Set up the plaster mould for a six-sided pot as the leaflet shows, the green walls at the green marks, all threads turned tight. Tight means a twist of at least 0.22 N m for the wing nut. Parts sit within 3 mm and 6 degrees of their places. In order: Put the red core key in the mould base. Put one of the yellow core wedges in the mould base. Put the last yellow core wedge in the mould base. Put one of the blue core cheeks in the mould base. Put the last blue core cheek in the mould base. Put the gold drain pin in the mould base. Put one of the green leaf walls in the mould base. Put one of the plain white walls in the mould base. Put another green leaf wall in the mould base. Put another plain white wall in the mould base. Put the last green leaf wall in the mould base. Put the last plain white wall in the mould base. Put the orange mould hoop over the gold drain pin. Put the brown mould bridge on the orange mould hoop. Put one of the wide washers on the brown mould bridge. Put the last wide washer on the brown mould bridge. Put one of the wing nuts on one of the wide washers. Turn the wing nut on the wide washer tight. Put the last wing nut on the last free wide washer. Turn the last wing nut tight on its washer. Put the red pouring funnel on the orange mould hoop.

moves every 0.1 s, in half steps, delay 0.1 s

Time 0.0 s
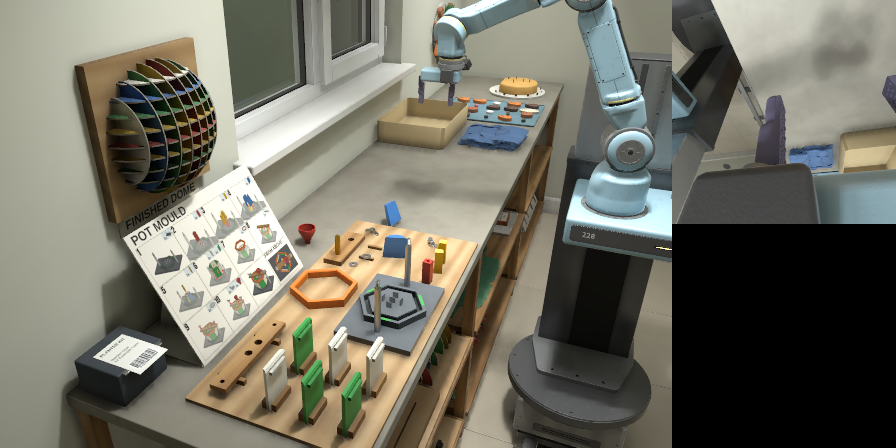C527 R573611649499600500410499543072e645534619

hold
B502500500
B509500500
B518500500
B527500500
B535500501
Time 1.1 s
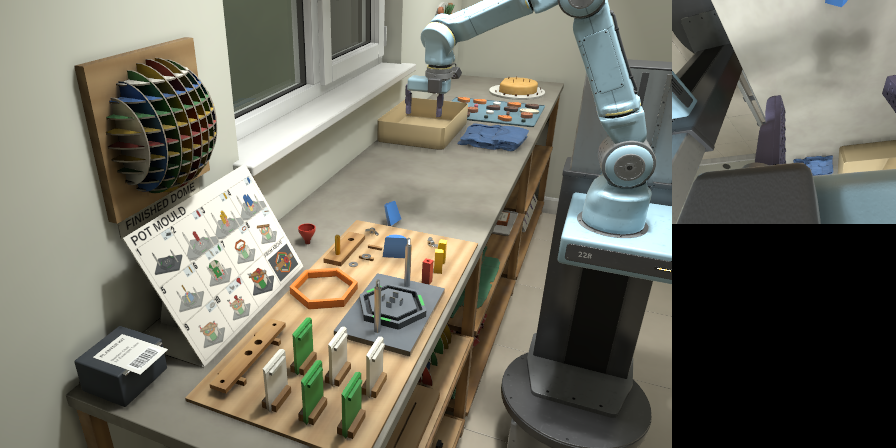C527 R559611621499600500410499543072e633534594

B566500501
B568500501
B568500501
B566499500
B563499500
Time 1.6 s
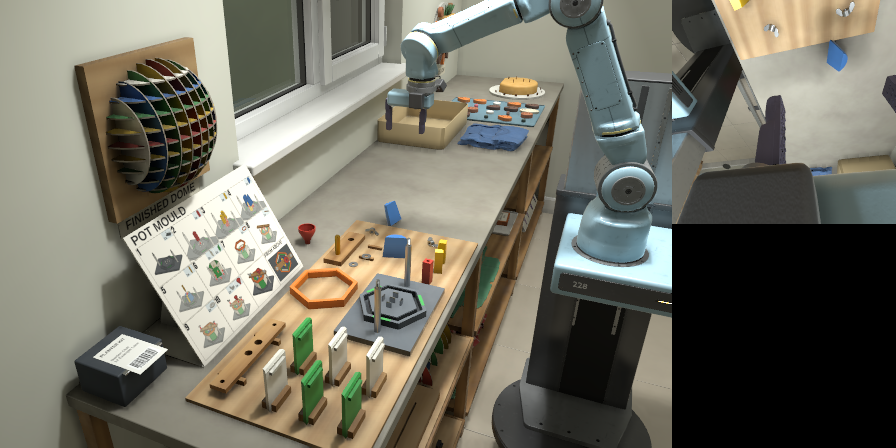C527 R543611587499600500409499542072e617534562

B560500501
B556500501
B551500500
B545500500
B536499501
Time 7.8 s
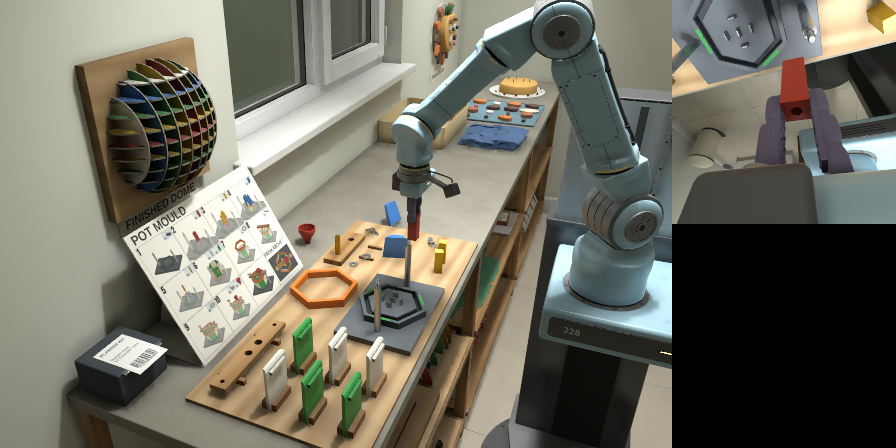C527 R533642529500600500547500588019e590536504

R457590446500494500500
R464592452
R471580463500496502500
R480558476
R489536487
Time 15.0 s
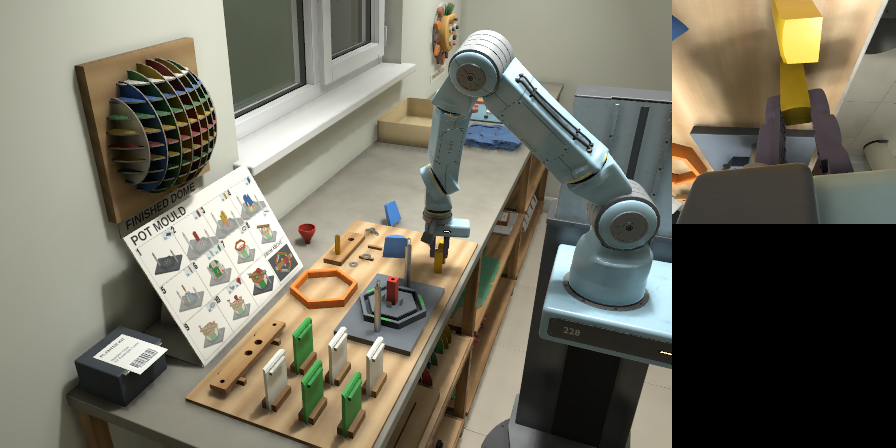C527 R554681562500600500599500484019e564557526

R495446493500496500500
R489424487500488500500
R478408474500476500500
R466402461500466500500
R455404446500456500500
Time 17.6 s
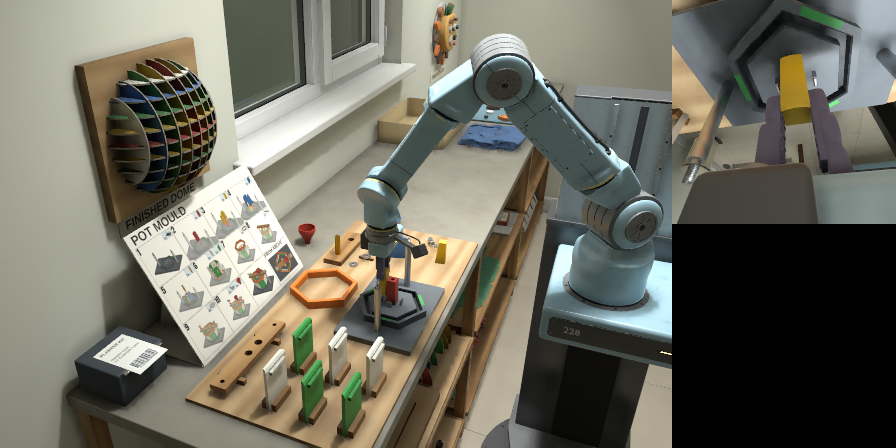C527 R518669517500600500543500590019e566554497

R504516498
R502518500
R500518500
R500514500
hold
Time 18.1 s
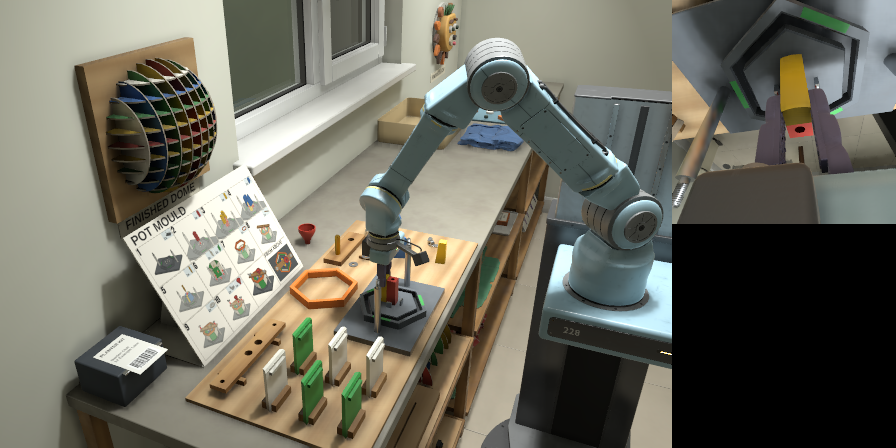C527 R518673517499600500543500590019e564556498

R500502500
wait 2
R498500498500500500510
R498498496500500500509
R498488498
R500472500
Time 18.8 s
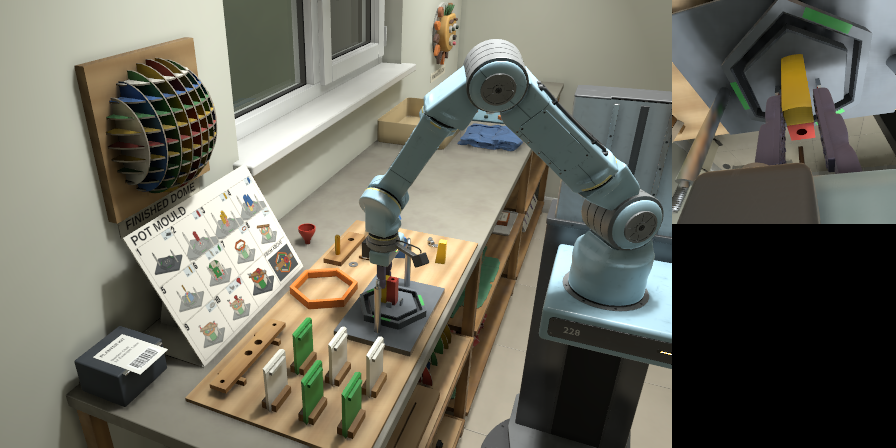C527 R518673517499600500543500590027e563556498

R505450507
R514434517
R531428537500498500500
R543432556500496500500
R557444574500494500500
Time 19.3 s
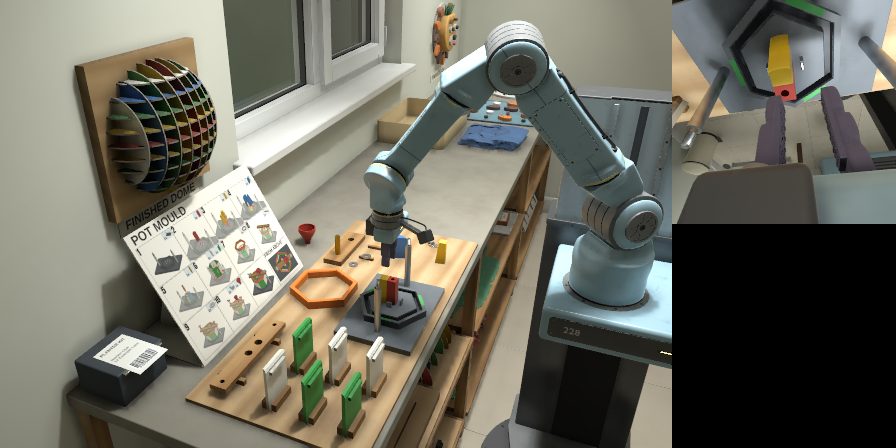C527 R521659521499600500542500591028e573548499

R568458587500494500503
R572478589500494498500
R568500585500494498500
R563528582
R561550580500496500500
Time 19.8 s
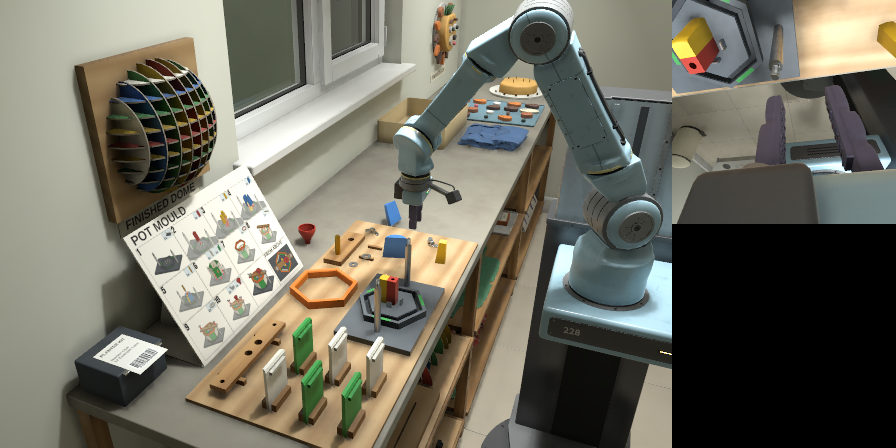C527 R539651543499600500537500593031e585539512

R559568576500494500500
R559576574
R552570567500496500500
R545560556
R532542539500498500500
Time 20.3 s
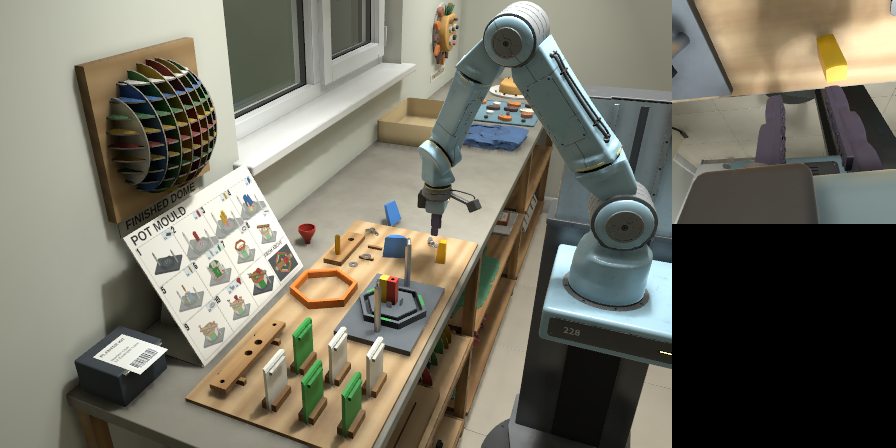C527 R554668564499600500533500594031e579546532

R518524524502498500500
R507512511
hold
hold
hold
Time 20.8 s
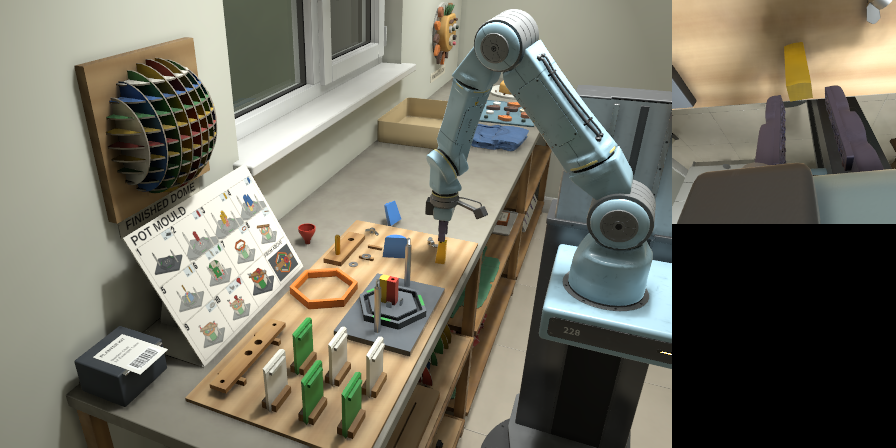C527 R559674570499600501532500595031e579550540

R500506500
R502516500
R502526502
R502532502
R500524502
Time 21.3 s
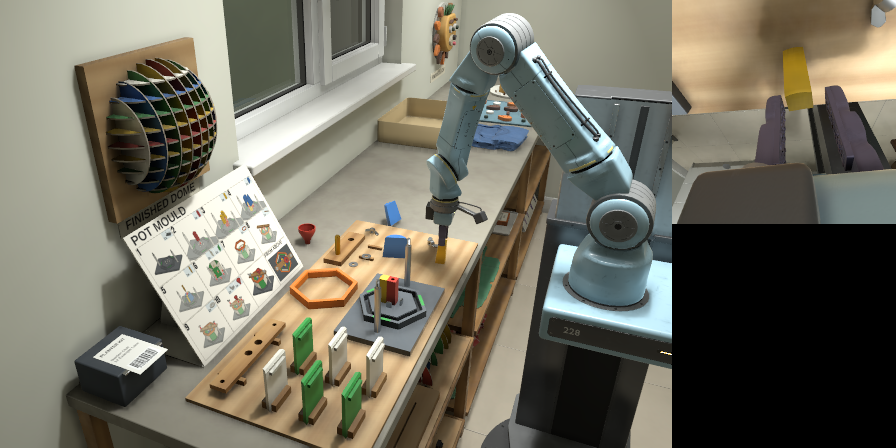C527 R559679571499600501532499595031e577552543

R502514502
R500504502
hold
R500500500500500500469
hold
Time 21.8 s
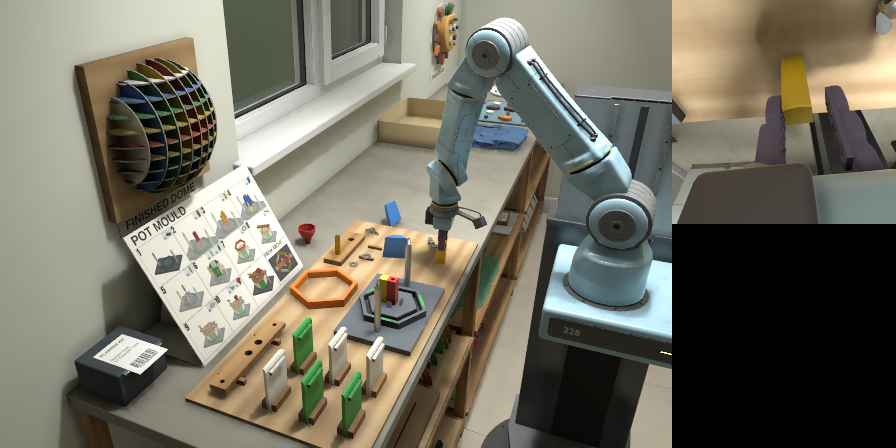C527 R559681571499600501532499595031e576554546

hold
hold
hold
hold
hold
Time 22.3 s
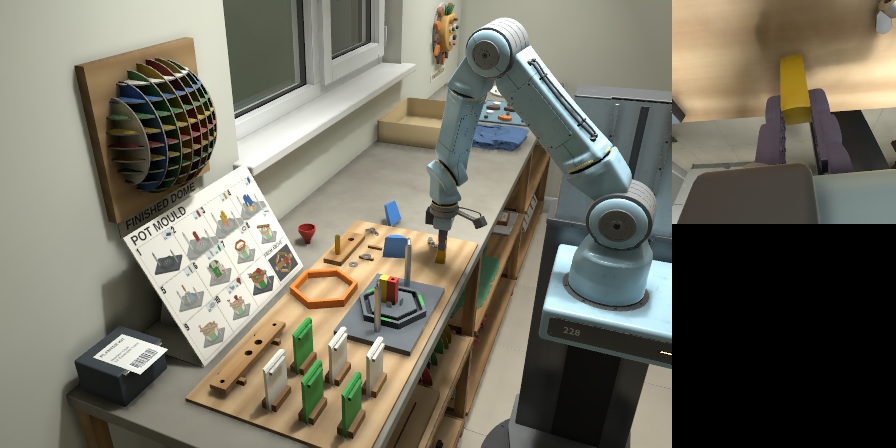C527 R559681571499600501532499595019e576554546

hold
R496488496500492500500
R493472489500482500500
R488450475500462500500
R481430464500442500500
R472410451500422500500
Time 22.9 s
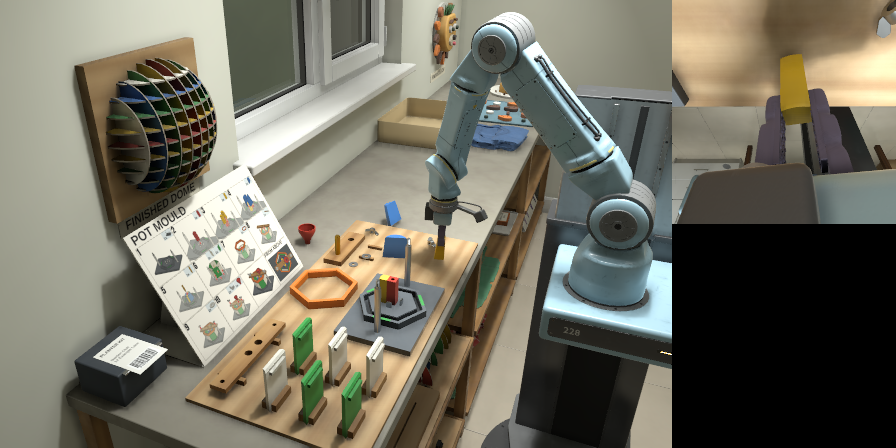C527 R558675568499600501517499599019e579550541

R469400445500410500500
R467398443500406500500
R467398441498404500500
R467406441498404498500
R467416441500404500500
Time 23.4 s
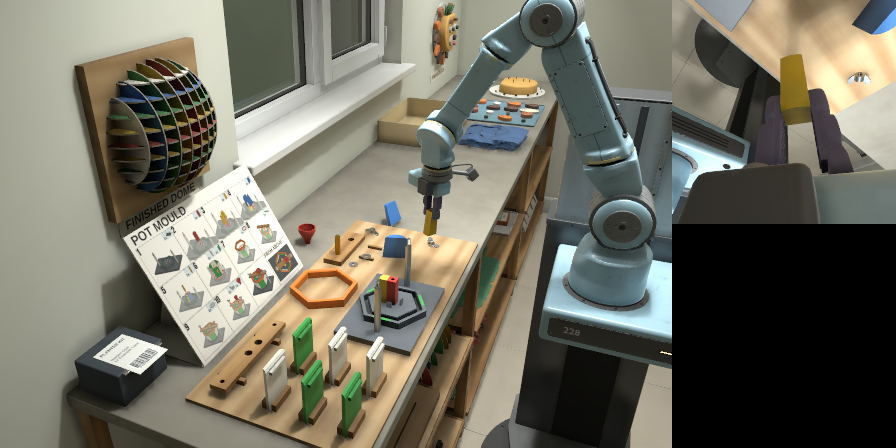C527 R550649553499600500439499579019e596535525

R465442441500404500500
R465470441500402500500
R465500442498404500500
R467520443498404500500
R467528441500402500500
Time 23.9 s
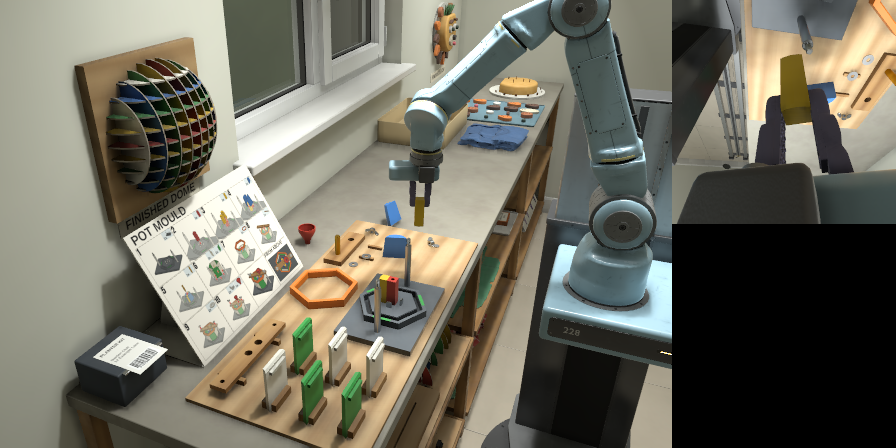C527 R541636537499600500400499500019e602532520

R466530439500404500500
R467534443498408500500
R471542449498414500500
R478558460498430502500
R485574470500452502500
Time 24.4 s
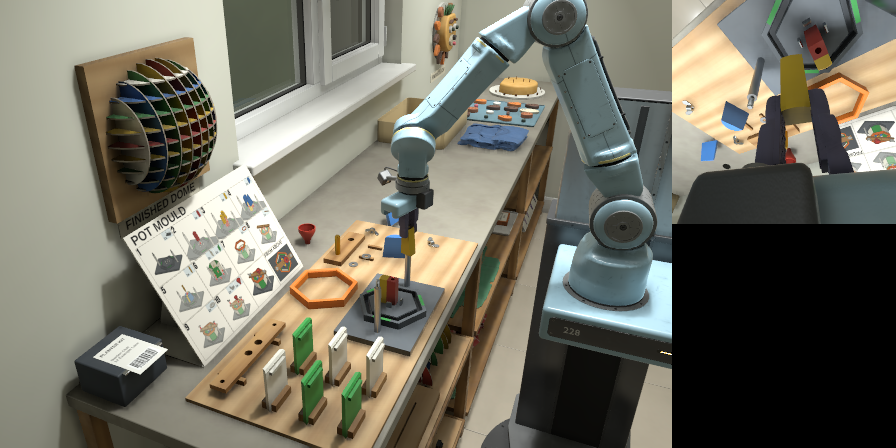C527 R532645521500600500437500422019e591537522

R492586483500474500500
R497586494500490500500
R498566500
R500542500
R502520500
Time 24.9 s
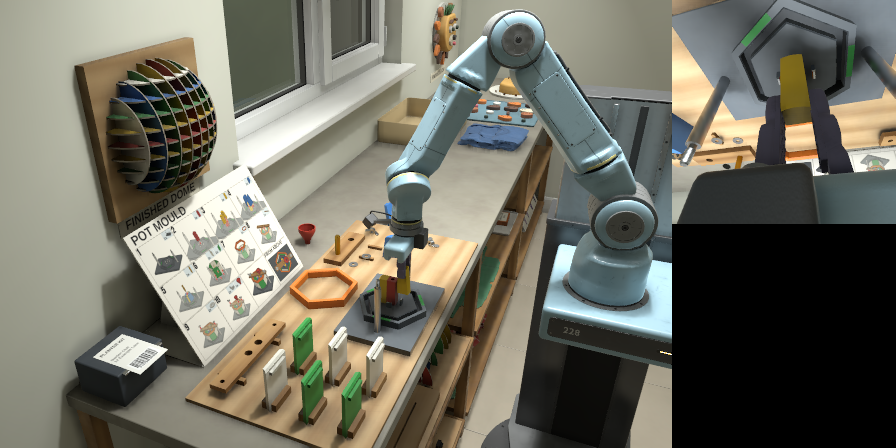C527 R530666517499600500457500410019e576547524

hold
hold
hold
hold
R498500500
R496502502
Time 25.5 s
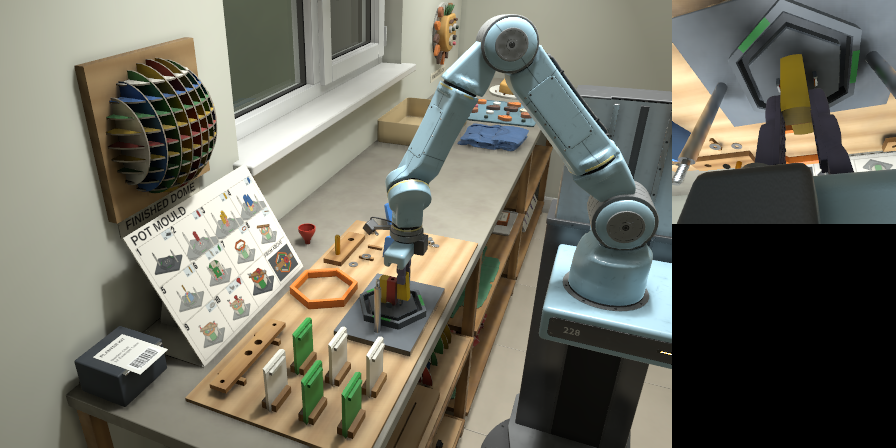C527 R530668517499600500457499410019e574548524

R496506502
R496510502
R498516502
R500518502
R500516500
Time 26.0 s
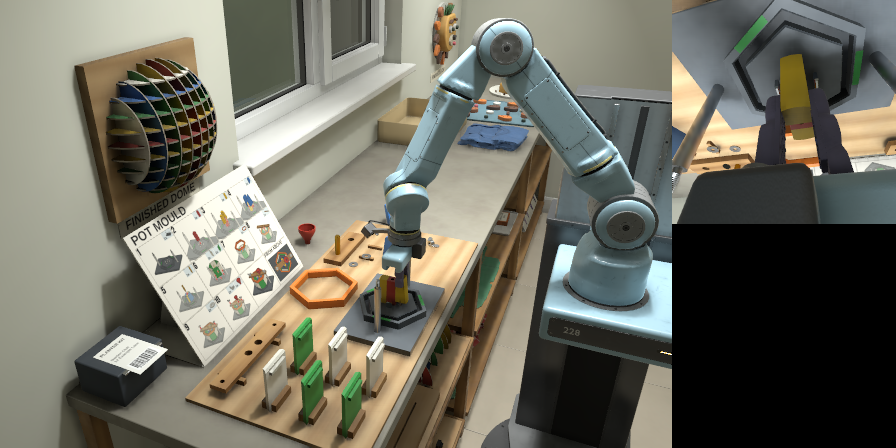C527 R529671517499600500457500410019e572550524

R500512500
R500508500
hold
hold
R500498502500500498510
R502496502500500500509
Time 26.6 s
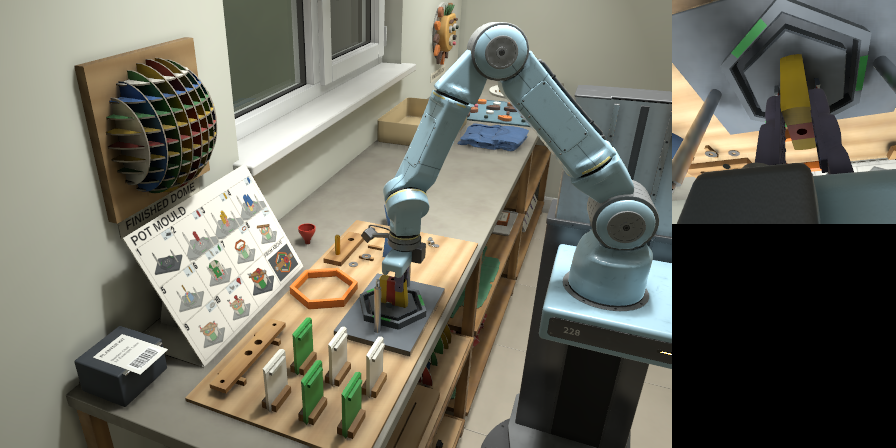C527 R529673517499600500457500410019e570551524

R502486502
R500472502500500500500
R500450504
R501432510500506500500
R505420529500518500500
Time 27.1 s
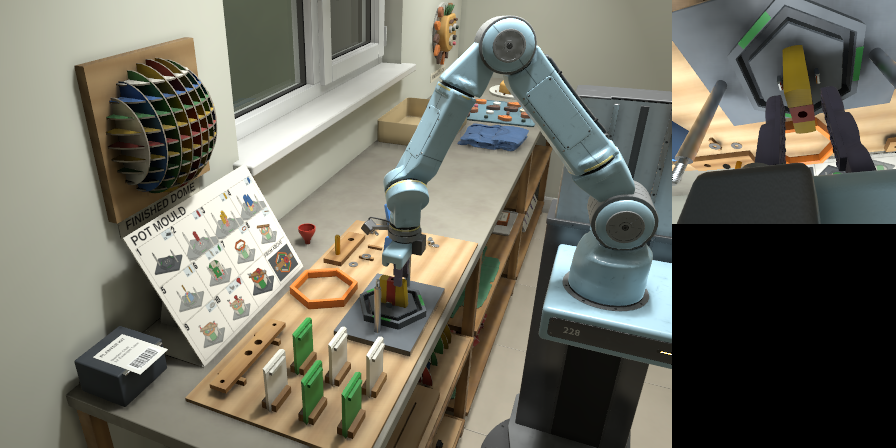C527 R529667518500600500457500410028e575548525

R509422549500528500540
R511446571500542500540
R516476588500554500540
R517508598500558498535
R517530602500560500500
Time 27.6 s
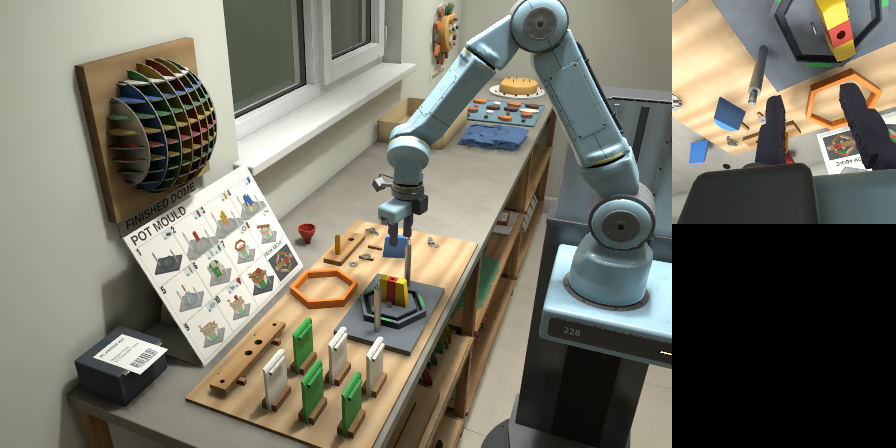C527 R532651533499600500431499428048e588540528

R516550606500560500500
R519558602500560500500
R519560602500560500500
R517558600500558500500
R516554590502552500500
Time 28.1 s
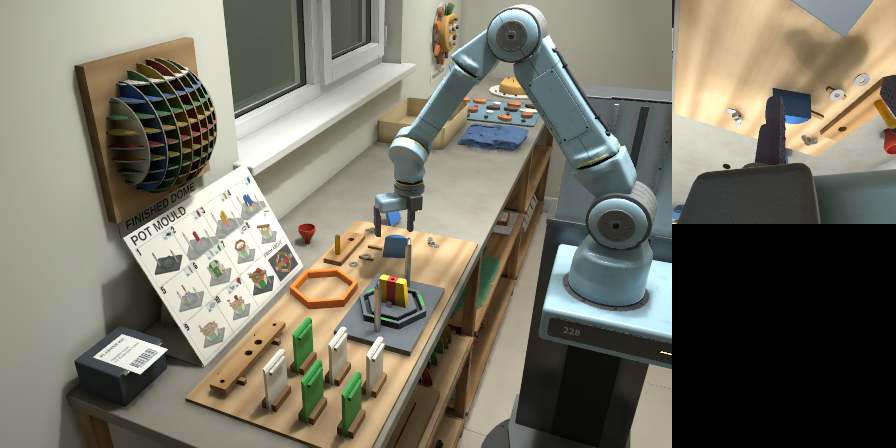C527 R536663562499600500403499477070e582547541

R513544574502542500500
R509532551500530500500
R505520533500520500500
R501508514
hold
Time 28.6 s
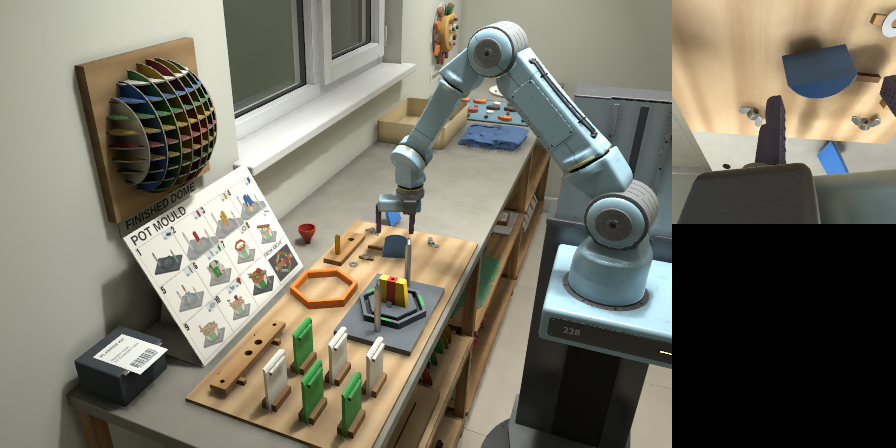C527 R539674579500600500401500513070e578556552

hold
hold
R502508498
R502516498502502500500
R498526498
R496532500
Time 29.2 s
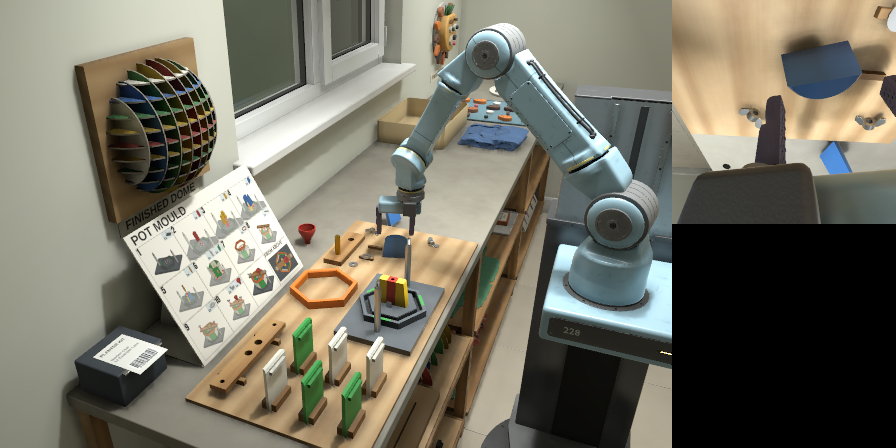C527 R540676580499600501401499514070e577557552

R496526502
R498514500
hold
hold
R500500500500500500460
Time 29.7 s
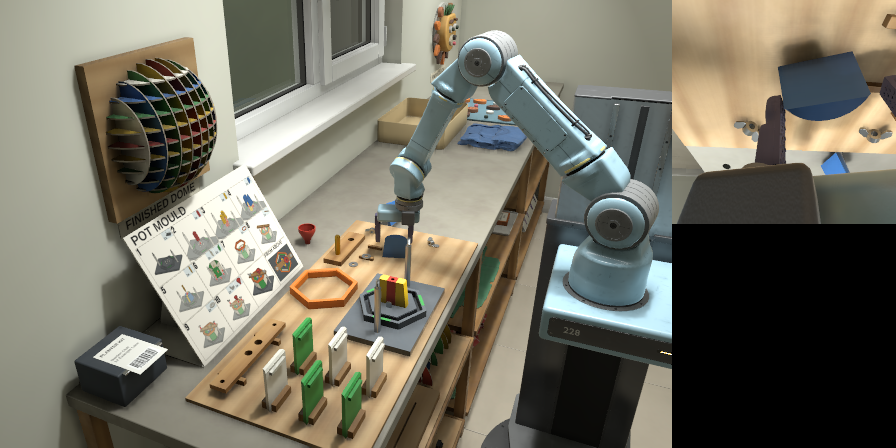C527 R539681580499600501401499515070e574561554

R500500500500500500460
R500500500500500500460
R500500500500500500460
R500500500500500500490
R500500500500500500490
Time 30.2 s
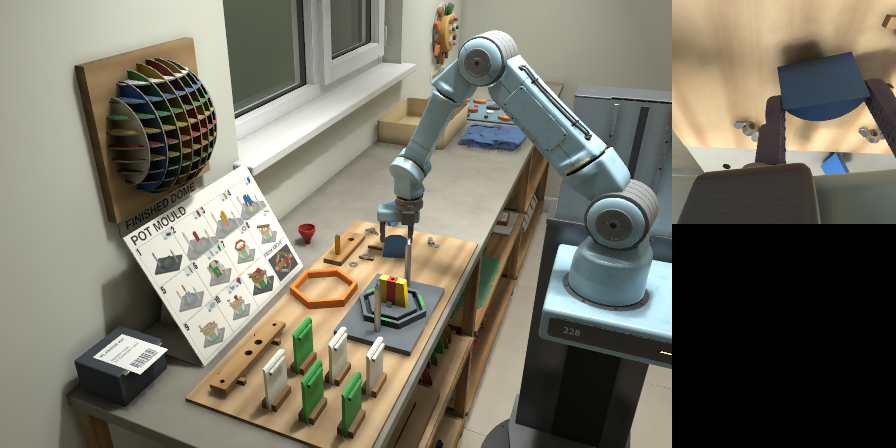C527 R539681580499600501401499515058e574561554

R500500500500500500490
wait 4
R500488498
R500472496500502500500
R498450482
R495434465500504500500
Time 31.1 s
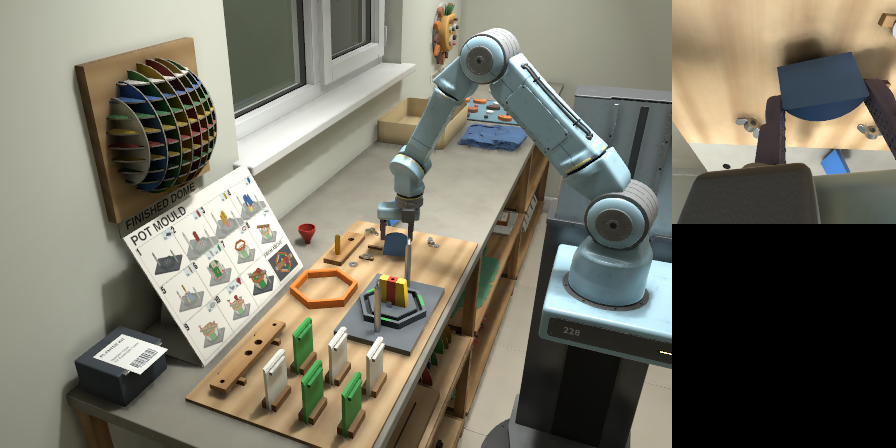C527 R539678579499600501401499515057e575559553

R491422443500508500500
R491416425498512500500
R490416413498512500500
R491416407500512500500
R489416407500512500500
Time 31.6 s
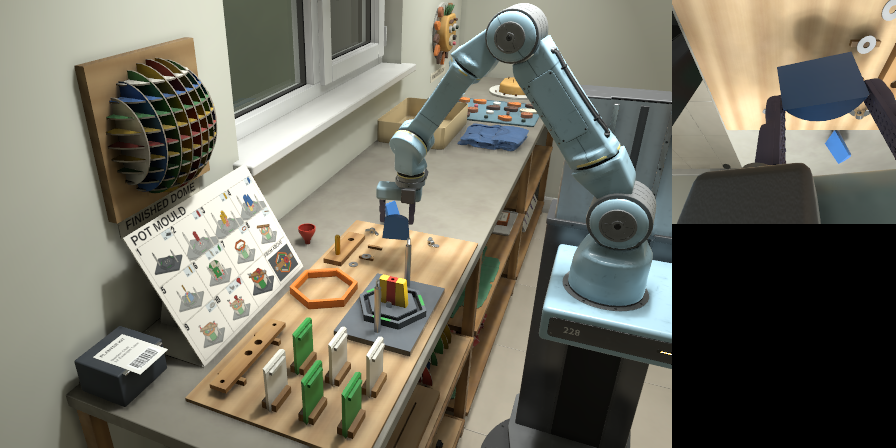C527 R537658563499600500403499523057e584544536

R489420407500514498500
R488434409500514498500
R490458413500512500500
R492498419498510500500
R491538427498510500500
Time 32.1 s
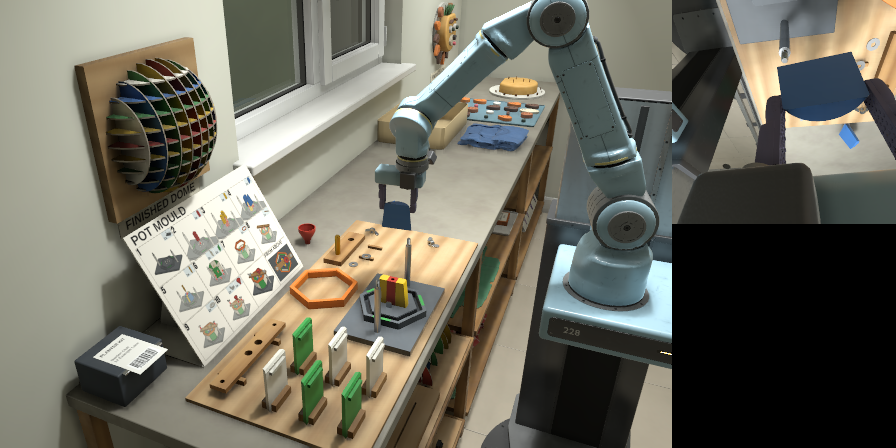C527 R535639538499600501406499535057e594535518

R490576437500510500500
R493598443500508500500
R496598457
R497586470500504500500
R500560484
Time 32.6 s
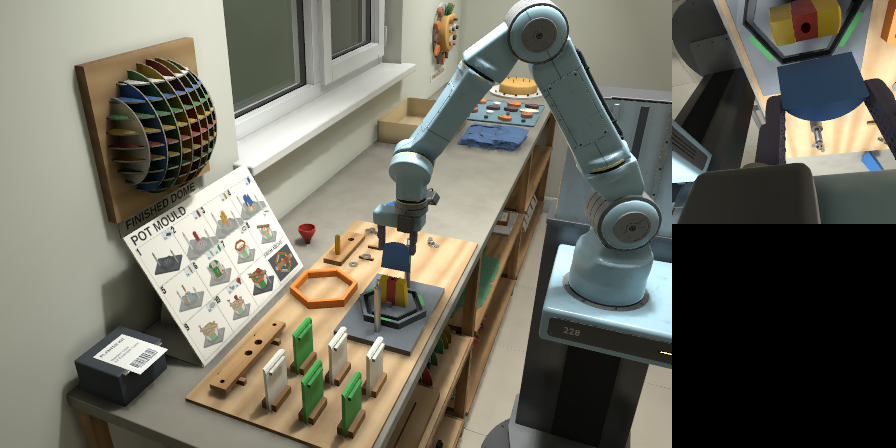C527 R533659521500600500409500541057e581542513

R501538494
R500516500500500502500
hold
R500500500
hold
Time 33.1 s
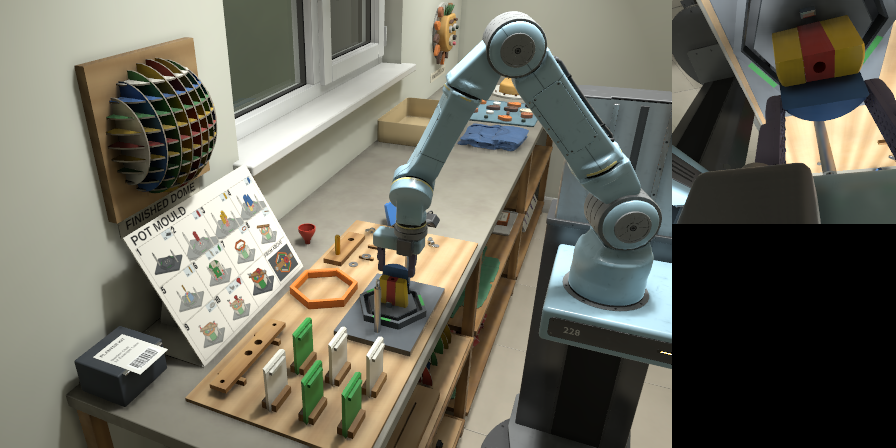C527 R533668519499600500410499543057e574546513

hold
R498500498
R498502496
R498508496
R498512498
R498516498
R498518498
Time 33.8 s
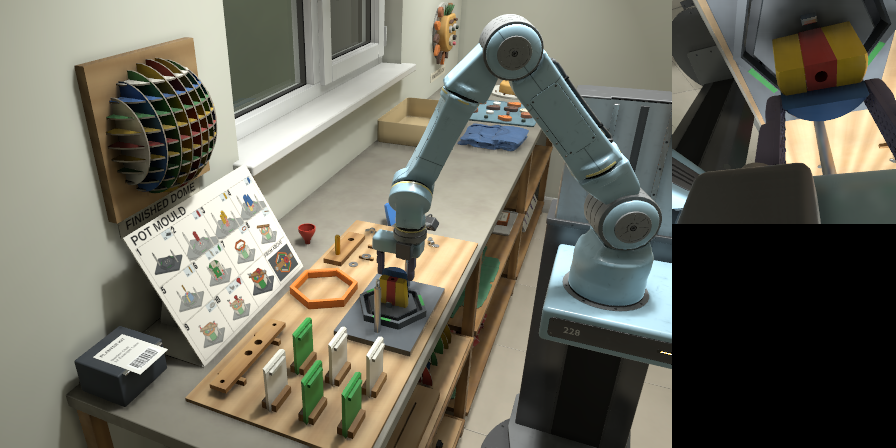C527 R532670518499600500410499543057e573548513

R500516500
R500512500
R500510498
hold
R500502500
